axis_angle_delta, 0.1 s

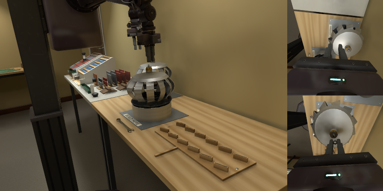R 389 9 1052, 1 0 -100, 98 18 1, 12. L 495 359 1088, 0 -1 -100, 100 0 0, 22. Base. Camera -114 -897 1183, 42 86 -29, 88 -46 -8

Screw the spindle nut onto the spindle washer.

right position: -0.7 0.4 0.0; rotation: 0.46 0.88 -0.07 0.3; gripper: 0.0
left position: 0.1 -0.1 0.0; rotation: 0.99 0.09 0.03 0.1
base: 0.0 0.0 0.0
